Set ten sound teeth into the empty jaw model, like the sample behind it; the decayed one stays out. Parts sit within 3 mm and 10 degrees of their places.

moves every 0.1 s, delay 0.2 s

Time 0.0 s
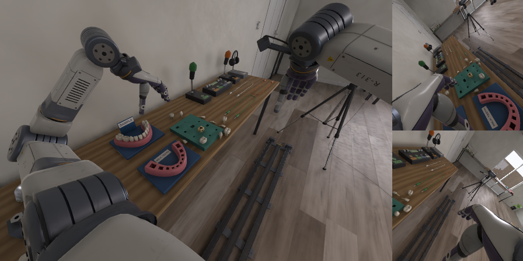C541 R570554352500600500563500578096t515488623i521606624m504606625r487607622l472604602e593528261 L460562361500600500437500422096t515512623i521394624m504394625r487393622l472396602e389568314 E539540

hold
Rm500498500
Ri498500500m500481499r500489501l500498501
Ri496500500m500456485r500458494l502476507
Ri495500500m502444462r502436467l506446496
Rm502458456r503448447l507438468
Ri498500500m502481468r502475456l504461454
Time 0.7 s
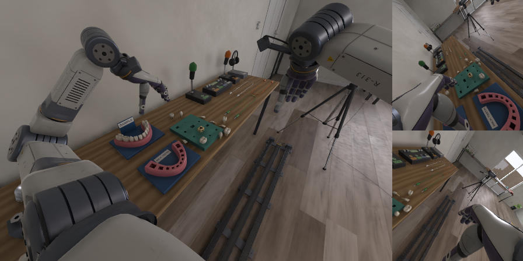C541 R570554352500600500563500578087t515488623i518605624m504574618r487579621l473590608e593528261 L460562361500600500437500422096t515512623i521394624m504394625r487393622l472396602e389568314 E539540

Rl502488462
Rm500499493l500500484
Rm500500495r500501495l501500495
R500498500r500500498 L500498500
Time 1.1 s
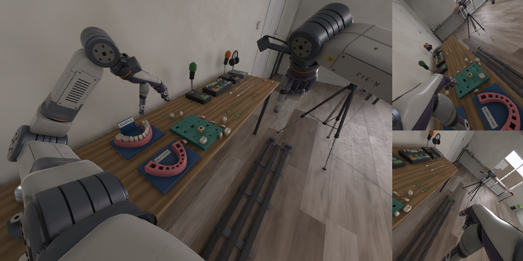C541 R570554352500600500563500578072t515488623i516605624m506543579r490539571l478539563e593528261 L460562361500600500437500422096t515512623i521394624m504394625r487393622l472396602e389568314 E539540

R500494500r500500498e500494500 L500494500e500494500
R500488500r500500498l500501499e500488500 L500488500e500488500
R500482500r500500498e500481500 L500482500e500482500
R500477500r500501499e500478500 L500477500e500478501
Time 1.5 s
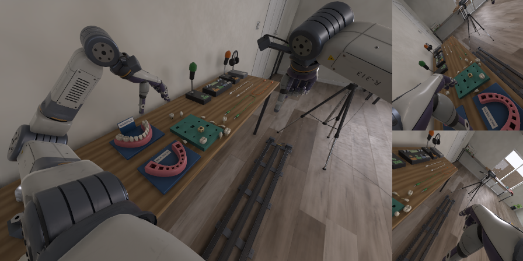C541 R570554352500600500563500578072t515488623i516605624m506544574r490539568l479538560e593528261 L460562361500600500437500422096t515512623i521394624m504394625r487393622l472396602e389568315 E539540

R500471500r500501499e499474500 L500471500e501473502
R500471500e499473500 L500471500e500472501
R500473500e499474500 L500473500e500474501
R500477500e500476500 L500477500e500477500
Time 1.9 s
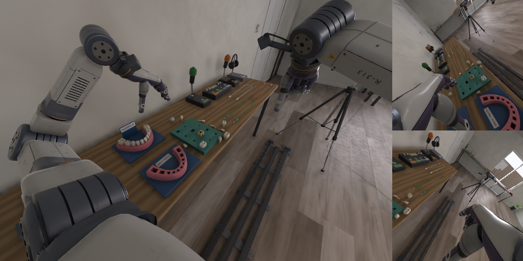C541 R570553352500600500563500578072t515488623i516605624m506544574r490540566l479539560e592528261 L460561361500600500437500422096t515512623i521394624m504394625r487393622l472396602e389568315 E539540

R500478500e500477500 L500478500e500477500
R500477500e500478500 L500478500e500477500
R500477500e500478500 L500477500e500477500
R500477500e500477500 L500477500e500477500
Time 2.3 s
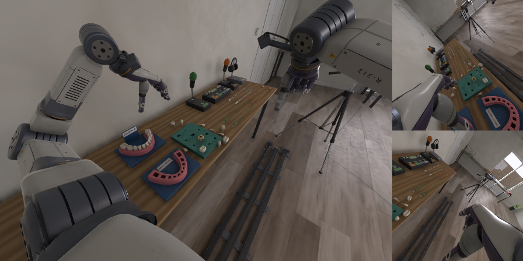C541 R570553352500600500563500578072t515488623i516605624m506544574r490540566l479539560e592528261 L460561361500600500437500422096t515512623i521394624m504394625r487393622l472396602e389568315 E539540

R500479500e501477500 L500478500e500478499
R500476500e500476500 L500477500e500477500
R500476500e500476500 L500476500e500477500
R500475500e500476500 L500475500e500476500
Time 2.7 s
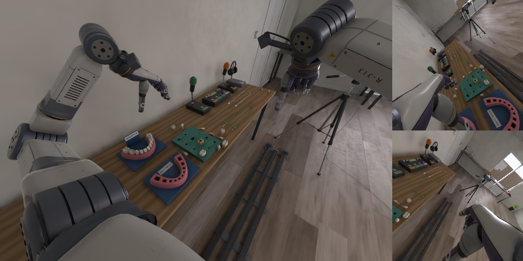C541 R570553352500600500563500578072t515488623i516605624m506544574r490540566l479539560e592528261 L460561361500600500437500422096t515512623i521394624m504394625r487393622l472396602e389568315 E539540

R500476500e500476500 L500476500e500475500
R500477500e500477500 L500477500e500477499
R500478500e500477500 L500478500e500477499
R500478500e501477500 L500478500e500478499
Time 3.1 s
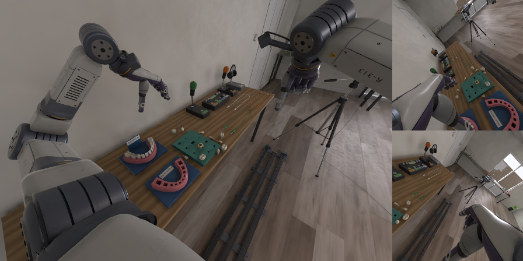C541 R570552352500600500563500578072t515488623i516605624m506544574r490540566l479539560e592528261 L460561361500600500437500422096t515512623i521394624m504394625r487393622l472396602e389568315 E539540

R500481500e502478500 L500481500e499479498
R500486500e502483500 L500485500e499484498
R500493500 Le499491498
L500498500
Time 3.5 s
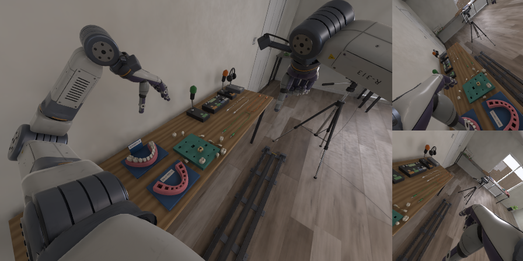C541 R569554352500600500563500578072t515488623i516605624m506544574r490540566l479539560e593529261 L460562361500600500437500422096t515512623i521394624m504394625r487393622l472396602e389568315 E539540

hold
hold
hold
hold
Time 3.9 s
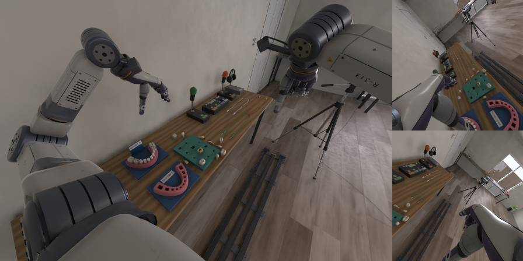C541 R570555352500600500563500578072t515488623i516605624m506544574r490540566l479539560e593528261 L460563361500600500437500422096t515512623i521394624m504394625r487393622l472396602e389568314 E539540

hold
B501500503
B502500508
B504500513
B506500518
B508500523
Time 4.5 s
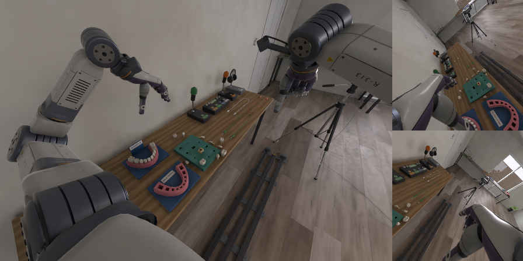C541 R569554352500600500563500578072t515488623i516605624m506544574r490540566l479539560e593528262 L460562361500600500437500422096t515512623i521394624m504394625r487393622l472396602e389568315 E539540

B509500529
B511499533
B513499538
B516499542
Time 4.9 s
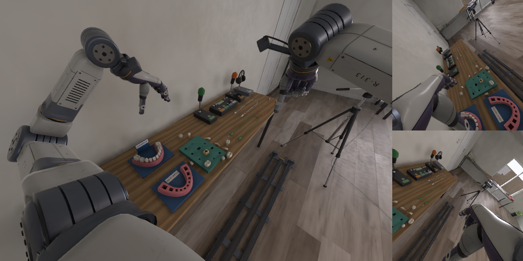C541 R569554352500600500563500578072t515488623i516605624m506544574r490540566l479539560e593528261 L460562361500600500437500422096t515512623i521394624m504394625r487393622l472396602e389568314 E539540

B519497546
B522496551
B525496556
B527494559
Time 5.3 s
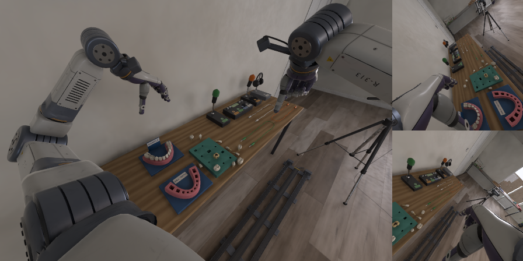C541 R570554352500600500563500578072t515488623i516605624m506544574r490540566l479539560e593528262 L460562361500600500437500422096t515512623i521394624m504394625r487393622l472396602e389568315 E539540

B530491563
B533489566
B537486571
B539483574
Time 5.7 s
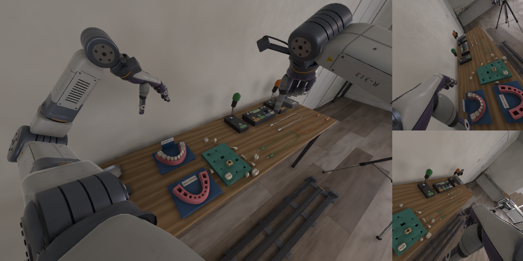C541 R570554352500600500563500578072t515488623i516605624m506544574r490540566l479539560e593528261 L460563361500600500437500422096t515512623i521394624m504394625r487393622l472396602e389568314 E539540

B542480576
B543476578
B545470581
B546466585
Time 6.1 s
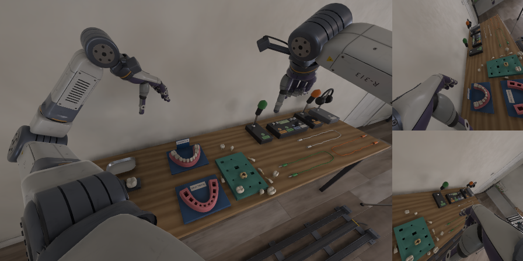C541 R570554352500600500563500578072t515488623i516605624m506544574r490540566l479539560e593528262 L460562361500600500437500422096t515512623i521394624m504394625r487393622l472396602e389568314 E539540

B546462586
B545458587
B545453589
B543449589
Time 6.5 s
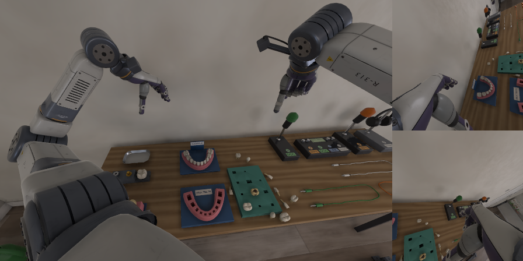C541 R570554352500600500563500578072t515488623i516605624m506544574r490540566l479539560e593528262 L460562361500600500437500422096t515512623i521394624m504394625r487393622l472396602e389568314 E539540

B540445590
B537441592
B534438592
B529437590
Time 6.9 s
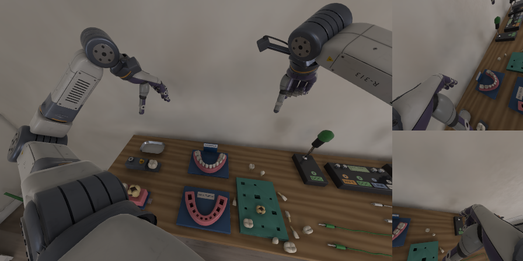C541 R569554352500600500563500578072t515488623i516605624m506544574r490540566l479539560e593528261 L460563361500600500437500422096t515512623i521394624m504394625r487393622l472396602e389568314 E539540

B525435591
B520435591
B515436589
B511436589
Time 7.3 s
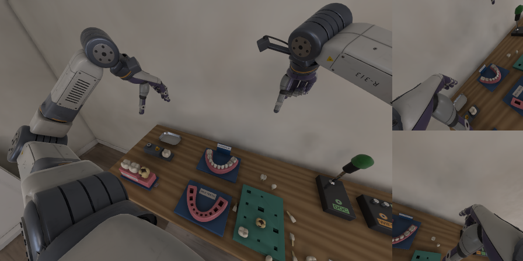C541 R569554352500600500563500578072t515488623i516605624m506544574r490540566l479539560e593528261 L460563361500600500437500422096t515512623i521394624m504394625r487393622l472396602e389568314 E539540

B507438588
B502442584
B498445582
B496447581
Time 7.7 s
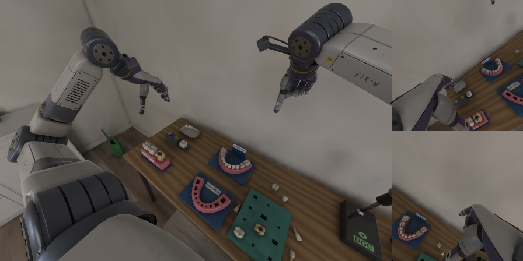C541 R569554352500600500563500578072t515488623i516605624m506544574r490540566l479539560e593528262 L460562361500600500437500422096t515512623i521394624m504394625r487393622l472396602e389568314 E539540

B494450579
B491455575
B489460572
B488465568
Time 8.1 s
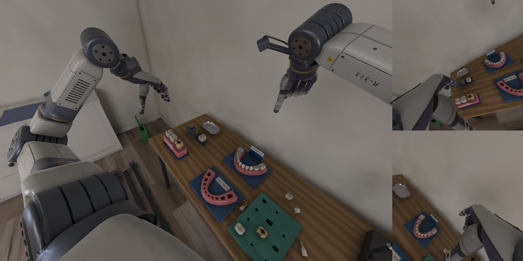C541 R569554352500600500563500578072t515488623i516605624m506544574r490540566l479539560e593528261 L460562361500600500437500422096t515512623i521394624m504394625r487393622l472396602e389568314 E539540

B488468566
B488472562
B488475558
B488479553
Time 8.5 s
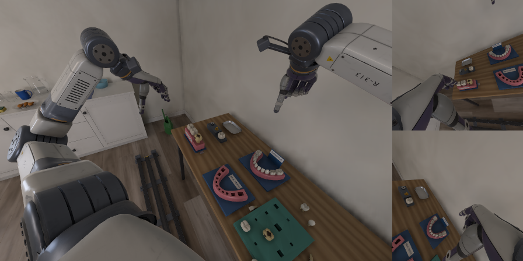C541 R569554352500600500563500578072t515488623i516605624m506544574r490540566l479539560e593528262 L460562361500600500437500422096t515512623i521394624m504394625r487393622l472396602e389568315 E539540

B489482549
B490485545
B491487541
B492489536
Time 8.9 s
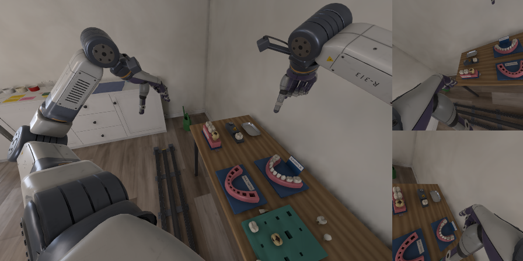C541 R569554352500600500563500578072t515488623i516605624m506544574r490540566l479539560e593528262 L460562361500600500437500422096t515512623i521394624m504394625r487393622l472396602e389568315 E539540

B493491531
B494494526
B495495521
B497496516
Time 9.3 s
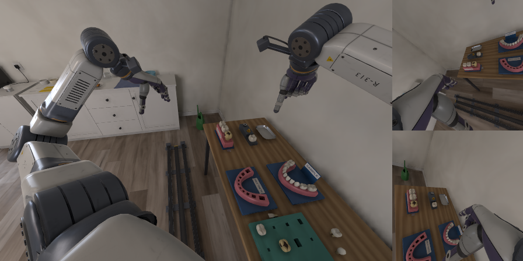C541 R569554352500600500563500578072t515488623i516605624m506544574r490540566l479539560e593528261 L460562361500600500437500422096t515512623i521394624m504394625r487393622l472396602e389568314 E539540

B498497511
B499499506
hold
hold
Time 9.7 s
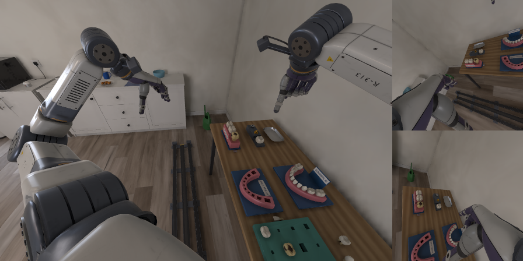C541 R570554352500600500563500578072t515488623i516605624m506544574r490540566l479539560e593528261 L460562361500600500437500422096t515512623i521394624m504394625r487393622l472396602e389568314 E539540

hold
E492501
E469506
E436512
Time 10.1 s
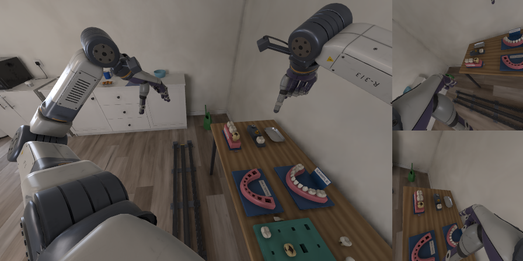C541 R569554352500600500563500578072t515488623i516605624m506544574r490540566l479539560e593528261 L460562361500600500437500422096t515512623i521394624m504394625r487393622l472396602e389568314 E539540

E401518
E376523
E365525
E371524
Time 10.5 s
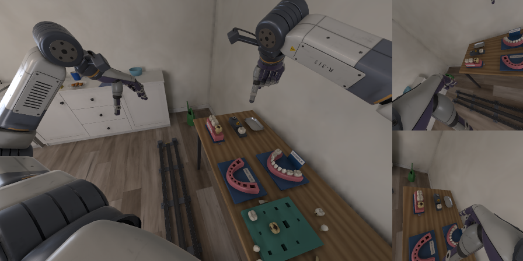C543 R543553364500600500546500589072t515488623i516605624m506544574r490540566l479539560e584527280 L433562351500600500454500411096t515512623i521394624m504394625r487393622l472396602e373567291 E527543

E392520
E427513
hold
hold
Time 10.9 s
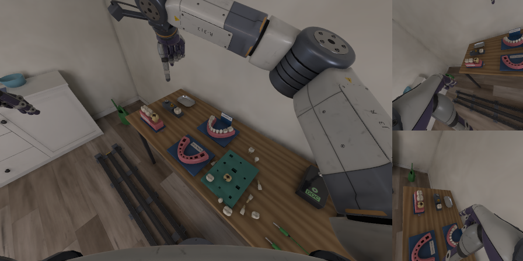C549 R467551369500600500494500600072t515488623i516605624m506544574r490540566l479539560e545525318 L379559302500600500506500400096t515512623i521394624m504394625r487393622l472396602e358565220 E497548

hold
hold
hold
hold
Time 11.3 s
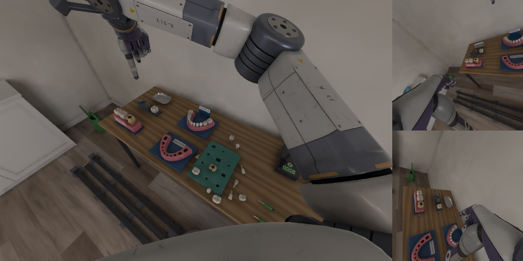C550 R448551364500600500481500598072t515488623i516605624m506544574r490540566l479539560e532524324 L370559286500600500519500402096t515512623i521394624m504394625r487393622l472396602e361564202 E489550

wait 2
R498503498498499501500
R496506496496498503500
R493510493493496505500e504508503
R491513489491495508500e507508504
R489516485488493510500e509511505
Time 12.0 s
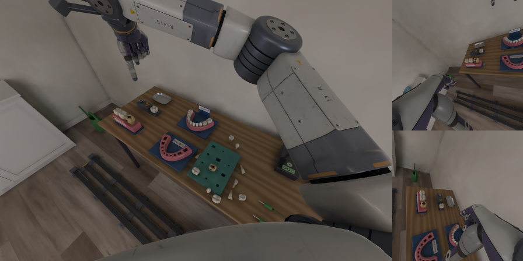C550 R447552363498600497479503598072t515488623i516605624m506544574r490540566l479539560e532525324 L370559286500600500519500402096t515512623i521394624m504394625r487393622l472396602e361564202 E489550

R487518481486492512500e511515506
R485517477483492515500e512518507
R483516472480492518500e515520507
R483513469477492520500e515524507
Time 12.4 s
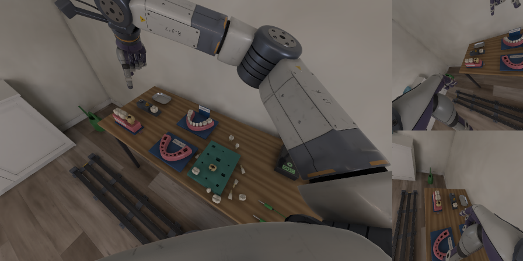C550 R442558356486597480469515594072t515488623i516605624m506544574r490540566l479539560e535529326 L370559286500600500519500402096t515512623i521394624m504394625r487393622l472396602e361564202 E489550

R484508466474493522500e518527506
R486501465472494524500e518531506
R488494466470496527500e521533505
R491486469467498529500e522534504
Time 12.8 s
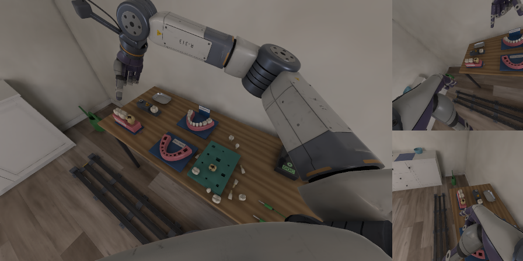C550 R435562343465579450454532583072t515488623i516605624m506544574r490540566l479539560e541538329 L370559286500600500519500402096t515512623i521394624m504394625r487393622l472396602e361564202 E489550

R496479474464500530500e524534502
R502472482462503530500e527537499
R508468492460506530500e528539497
R515466504458509529500e530539494
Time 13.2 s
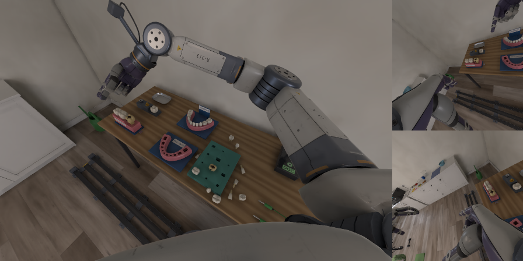C550 R431554330445533424437544565072t515488623i516605624m506544574r490540566l479539560e549550330 L370558286500600500519500402096t515512623i521394624m504394625r487393622l472396602e361564202 E489550

R522468517455512527500e529539492
R529472531453515526500e530539489
R535482542452517523500e531539486
R540495551451519520500e532538483
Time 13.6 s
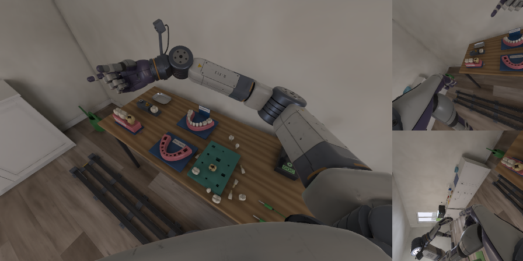C550 R437539333434468432427550547072t515488623i516605624m506544574r490540566l479539560e560564328 L370559286500600500519500402096t515512623i521394624m504394625r487393622l472396602e361564202 E489550

R544510557449519517500e532537480
R547527558448520513500e532534477
R549544555447520509500
R550560548446519506500
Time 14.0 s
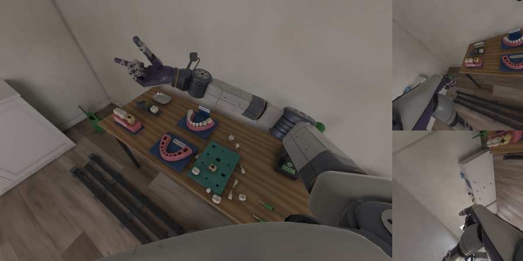C550 R452536355438423486423556530072t515488623i516605624m506544574r490540566l479539560e573578322 L370559286500600500519500402096t515512623i521394624m504394625r487393622l472396602e361564202 E489550

R549572537448518502500e531526472
R548583524448516499500e530523471
R545590508449513495500e529519471
R543594492449511494500e529515471
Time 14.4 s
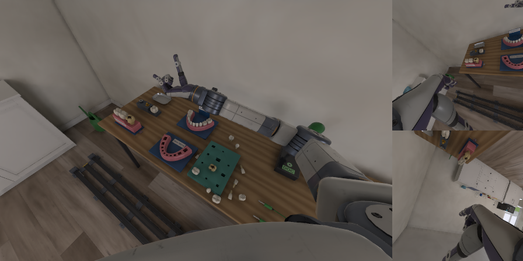C550 R472561375448434554424565506072t515488623i516605624m506544574r490540566l479539560e585589313 L370559286500600500519500402096t515512623i521394624m504394625r487393622l472396602e361564201 E489550

R541593476451509491500e528512471
R538588462452506490500e526508472
R537581450454503489500e525505472
R534572439456501489500e523503474
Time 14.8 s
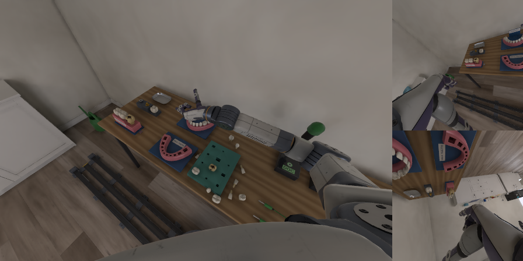C550 R488598372454488588429565472072t515488623i516605624m506544574r490540566l479539560e597595301 L370559286500600500519500402096t515512623i521394624m504394625r487393622l472396602e361564202 E489550

R532561433459499488500e521501476
R530550429462497488500e519499478
R529539428464495489500e518497479
R527529429467494490500e516497481
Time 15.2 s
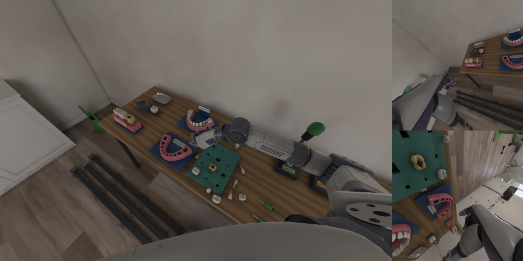C550 R502627348458544579438550439072t515488623i516605624m506544574r490540566l479539560e606597291 L370559286500600500519500402096t515512623i521394624m504394625r487393622l472396602e361564202 E489550

R526520433470494491500e514496483
R524513437473493492500e513496485
R522508444476493493500e511495487
R519503451479493494500e509496490
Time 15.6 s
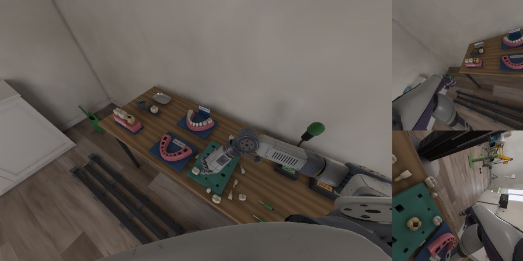C550 R513639320461577550449526418072t515488623i516605624m506544574r490540566l479539560e613595283 L370559286500600500519500402096t515512623i521394624m504394625r487393622l472396602e361564202 E489550

R516500459483494495500e507496492
R513498467486495496500e505497494
R510498474489496497500e504498495
R507498482492497498500e503498496
